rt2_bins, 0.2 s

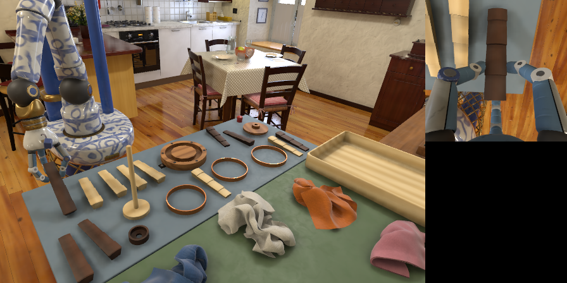R 343 -187 89, 24 1 -97, -43 -90 -11, 55, tips 0 -25 147, 20 12 146, -50 29 147. Base. Camera 1155 -274 598, -65 59 -49, 66 75 4

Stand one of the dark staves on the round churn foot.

0 141 129 137 128 124 129 183 128 128 128 128 128 128 128 128 128 128 128 128
